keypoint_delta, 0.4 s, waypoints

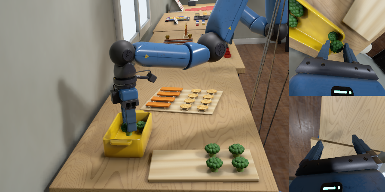R 367 408 1894, -7 99 10, -94 -4 -33, 94. L -79 457 1042, 1 100 0, 28 0 -96, 45. Base. Camera 568, -2 33 94, 100 7 0

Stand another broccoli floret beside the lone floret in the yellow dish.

R500500500 L453500535499500505501499496 B500500500
